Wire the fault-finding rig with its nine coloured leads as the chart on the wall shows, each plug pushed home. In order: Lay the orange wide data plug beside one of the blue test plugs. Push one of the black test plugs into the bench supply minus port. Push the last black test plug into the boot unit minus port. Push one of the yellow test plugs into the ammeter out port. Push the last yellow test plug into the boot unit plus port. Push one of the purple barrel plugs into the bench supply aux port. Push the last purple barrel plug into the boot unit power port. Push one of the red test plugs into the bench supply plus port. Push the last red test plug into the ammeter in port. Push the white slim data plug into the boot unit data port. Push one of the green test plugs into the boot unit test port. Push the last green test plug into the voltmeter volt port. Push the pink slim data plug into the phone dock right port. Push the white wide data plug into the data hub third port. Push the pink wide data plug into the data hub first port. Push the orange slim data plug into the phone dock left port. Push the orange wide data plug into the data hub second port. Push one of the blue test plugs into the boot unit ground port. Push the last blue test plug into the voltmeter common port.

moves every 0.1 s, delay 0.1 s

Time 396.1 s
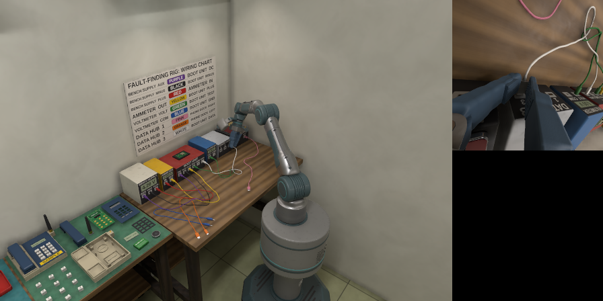C531 R505764697474592470440460431013e552676632

hold
R500499499
R499499500
R498499501
R497499501
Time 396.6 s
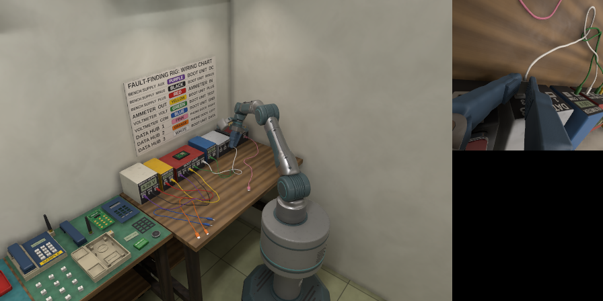C531 R505764697474592469440460431013e552677632

R496499502501499500500
R496499503
R495499503
R495499503
